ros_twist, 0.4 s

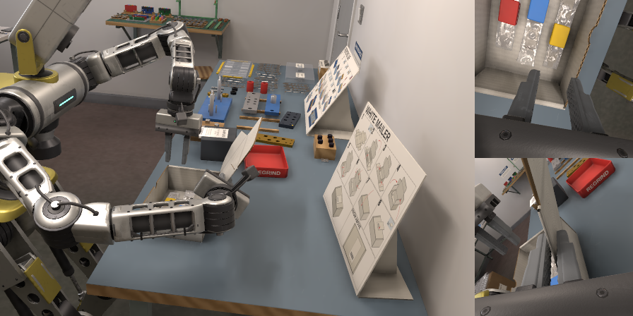R 544 -114 153, -10 98 -18, 88 0 -48, 8. L 394 19 129, -4 -9 -100, -100 -5 5, 32. Base. Camera 682 -1093 677, -10 90 -43, 99 15 7

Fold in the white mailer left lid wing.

right_twist: {linear: {x: 0.000, y: 0.000, z: 0.000}, angular: {x: 0.00, y: 0.00, z: 0.00}}
right_gripper: {position: 0.008}
left_twist: {linear: {x: 0.086, y: 0.241, z: 0.045}, angular: {x: -0.94, y: 0.20, z: 0.68}}
left_gripper: {position: 0.030}
cmd_vel: {linear: {x: 0.000, y: 0.000}, angular: {z: 0.000}}
